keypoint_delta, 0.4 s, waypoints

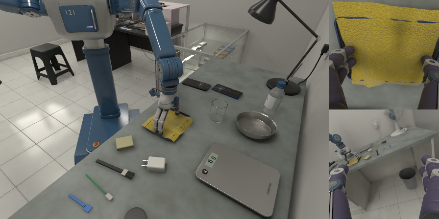R -646 365 533, 83 11 -54, -54 37 -76, 126, tips 0 -75 146, 12 74 147, -12 74 147. L 19 496 557, -1 100 -1, 56 1 83, 119, tips 0 76 144, 12 -59 146, -12 -59 146. Camera 1316, 1 61 79, 100 -2 0

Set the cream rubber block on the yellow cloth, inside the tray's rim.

R500500500i500500500m500500500 L501458499485500480515502523t500481503i500512501m500513501
